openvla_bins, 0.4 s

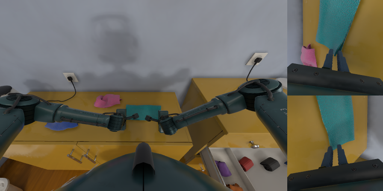R 105 148 606, 1 11 99, 0 -99 11, 14. L -122 141 618, -1 12 99, 1 99 -12, 14. Base. Head 0 43. Camera 799, 0 -73 -68

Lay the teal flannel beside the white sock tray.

130 125 109 117 131 141 33 125 126 108 119 128 124 31 128 128 128 128 128
